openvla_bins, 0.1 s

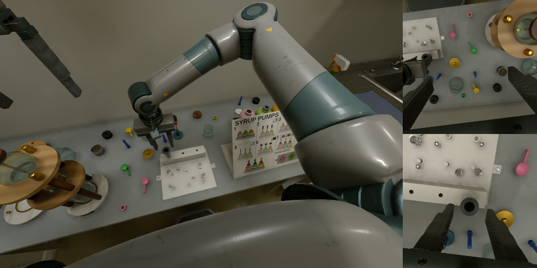R -158 48 606, 0 57 82, -98 17 -12, 55. L -353 -85 311, 0 57 82, -97 21 -15, 128. Base. Head -15 55. Camera 1488, 0 -57 -82

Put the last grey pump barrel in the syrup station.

128 132 133 128 128 128 109 128 128 128 128 128 128 255 128 128 128 128 128
